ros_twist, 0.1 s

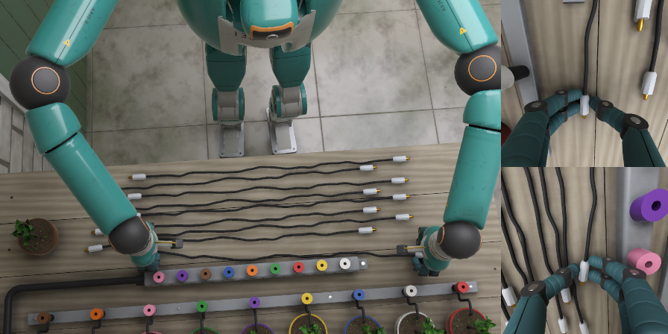R 547 -284 17, 0 0 -100, 100 -6 0, 11, tips 0 -15 146, 12 14 146, -12 12 147. L 603 309 17, 1 1 -100, -100 7 -1, 10, tips 0 15 146, 12 -12 147, -12 -13 147. Base. Camera 707 -79 1221, -27 2 -96, 8 100 0

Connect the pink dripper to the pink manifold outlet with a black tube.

right_twist: {linear: {x: 0.000, y: 0.000, z: 0.000}, angular: {x: 0.00, y: 0.00, z: 0.00}}
right_gripper: {position: 0.000}
right_thumb: {thumb_x: 0.000, thumb_y: -0.043, thumb_z: 0.000}
right_index: {index_x: 0.000, index_y: -0.020, index_z: 0.001}
right_middle: {middle_x: 0.000, middle_y: 0.048, middle_z: -0.009}
left_twist: {linear: {x: 0.000, y: 0.000, z: 0.000}, angular: {x: 0.00, y: 0.00, z: 0.00}}
left_gripper: {position: 0.008}
left_thumb: {thumb_x: 0.000, thumb_y: 0.024, thumb_z: 0.002}
left_index: {index_x: 0.000, index_y: 0.013, index_z: 0.001}
left_middle: {middle_x: 0.000, middle_y: 0.000, middle_z: 0.000}
cmd_vel: {linear: {x: 0.000, y: 0.000}, angular: {z: 0.00}}
